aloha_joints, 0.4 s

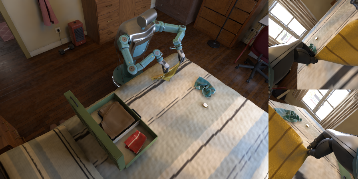R joints 77 19 -55 115 22 -100 56, 600 -53 183, 20 3 -98, 97 10 20, 0, tips 16 33 124, 25 44 124, 5 46 125. L joints 99 55 -79 123 44 -72 64, 601 189 182, 20 -3 -98, -97 15 -20, 0, tips 15 -43 125, 21 -53 126, 5 -43 123. Torso joints 116. Base. Camera 1229 -1147 1409, -42 45 -79, 66 75 7
[1.724, 0.953, -1.371, 2.147, 0.768, -1.249, 1.115, 0.00, 0.015, -0.043, 0.125, 0.021, -0.053, 0.126, 0.005, -0.043, 0.123, 1.344, 0.336, -0.954, 2.006, 0.381, -1.738, 0.980, 0.00, 0.016, 0.033, 0.124, 0.025, 0.044, 0.124, 0.005, 0.046, 0.125, 0.116, 0.000, 0.000, 0.000]

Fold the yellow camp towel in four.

[1.781, 0.907, -1.314, 2.116, 0.779, -1.265, 1.091, 0.00, 0.017, -0.064, 0.117, 0.020, -0.038, 0.120, 0.005, -0.040, 0.122, 1.414, 0.361, -0.891, 2.009, 0.410, -1.722, 0.917, 0.00, 0.017, 0.051, 0.118, 0.019, 0.035, 0.119, 0.005, 0.041, 0.122, 0.116, 0.000, 0.000, 0.000]
